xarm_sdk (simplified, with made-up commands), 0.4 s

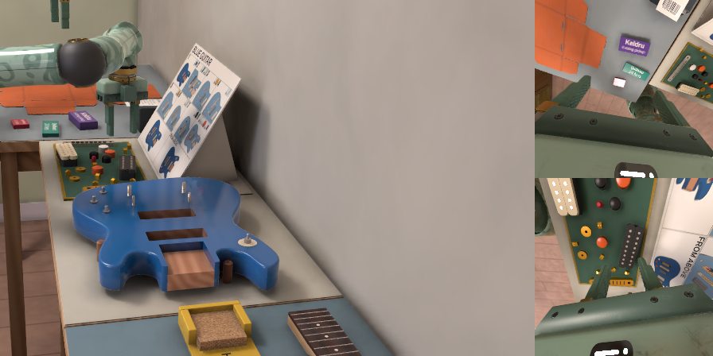R 515 -172 114, -1 -1 -100, 99 13 -1, 48. L 490 320 292, 0 0 -100, 0 -100 0, 110. Base. Camera -8 -1820 627, 46 82 -34, 88 -47 7
right.set_servo_cartesian([514.5, -172.1, 113.6, -179.4, 0.4, 97.5])
right.set_gripper_position(375)
left.set_servo_cartesian([490.3, 320.1, 292.4, 180.0, 0.0, 0.0])
left.set_gripper_position(850)
base.move(0.0, 0.0, 0.0)

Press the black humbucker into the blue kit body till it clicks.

right.set_servo_cartesian([526.1, -170.4, 56.6, -180.1, 0.3, 72.9])
left.set_servo_cartesian([490.4, 319.9, 292.3, 180.0, 0.0, 0.1])
base.move(0.2, 0.0, 0.0)
